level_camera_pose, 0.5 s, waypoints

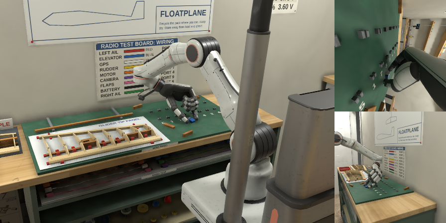R 132 640 1415, 50 62 -61, 76 2 65, 18, tips 21 38 176, 21 94 178, 9 61 106, -14 57 94, -30 55 85. Camera 669, 2 40 92, 100 -4 0
R533660604550562439576502565018t500500500i500500500m500500500r500500500l500500500

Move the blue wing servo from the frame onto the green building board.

R533660604550562440576502565010t500505500i500494500m500501499
